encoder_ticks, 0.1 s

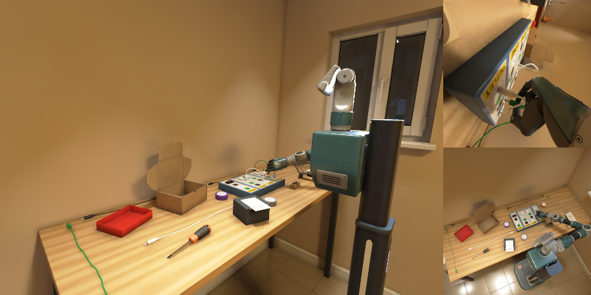R joints 25 87 -49 119 159 -3 -157, 526 -269 87, 90 -6 -44, 8 100 2, 1, tips 17 36 106, 19 57 108, 6 45 62, -10 44 55, -23 42 51. Torso joints 660. Base. Camera -202 918 453, 68 -71 -16, -72 -70 2
2333,3039,1492,3397,3858,2019,261,1,17,36,106,19,57,108,6,45,62,-10,44,55,-23,42,51,660,0,0,2048

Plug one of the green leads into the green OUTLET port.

2232,3031,1590,3395,3905,2021,198,0,19,44,102,20,48,103,6,45,62,-10,44,55,-22,41,51,660,0,0,2048
